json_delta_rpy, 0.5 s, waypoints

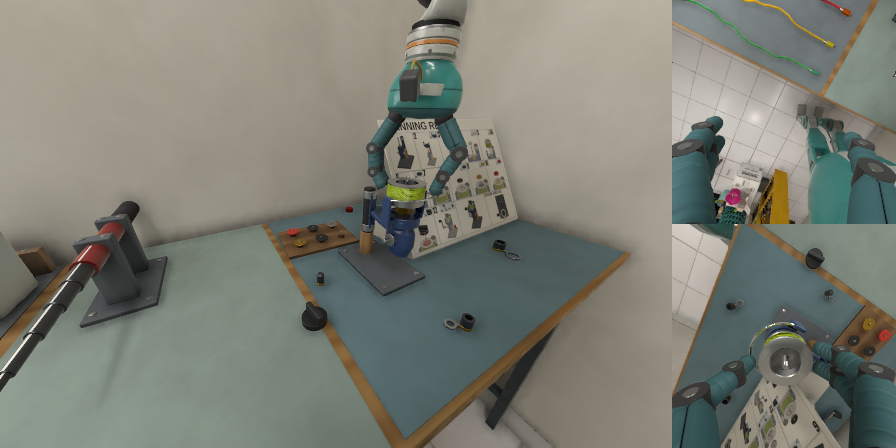R 326 -381 184, 2 2 -100, 96 28 3, 62, tips 0 -40 145, 12 39 147, -12 39 146. L 290 342 337, 1 0 -100, 10 -100 0, 126, tips 0 75 145, 12 -74 147, -12 -74 147. Base. Head -46 26. Camera 172 -66 272, 63 -65 -43, -72 -70 0

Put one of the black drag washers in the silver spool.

{"right": {"position": {"x": -0.7, "y": 0.3, "z": 34.0}, "rotation": {"roll": 0.0, "pitch": -0.1, "yaw": 0.0}, "grip": 0.50, "thumb": {"thumb_x": 0.0, "thumb_y": -0.2, "thumb_z": 0.1}, "index": {"index_x": 0.0, "index_y": 0.1, "index_z": 0.0}, "middle": {"middle_x": 0.0, "middle_y": 0.4, "middle_z": 0.0}}, "left": {"position": {"x": -0.1, "y": 0.1, "z": 0.2}}}
